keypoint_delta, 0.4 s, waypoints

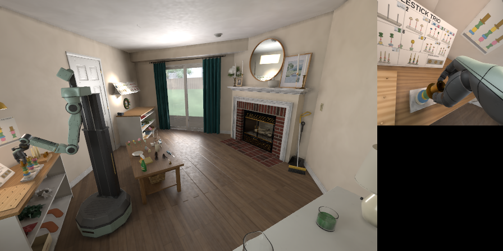R -1560 671 1290, -1 100 1, -97 -1 24, 20, tips 18 29 148, 22 83 150, 8 53 84, -14 51 75. Base. Camera 853, -1 29 96, 100 4 0

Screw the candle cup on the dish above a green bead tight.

R500500500483500505517501497t484513500i516488499m500500500r500500499 B500500500
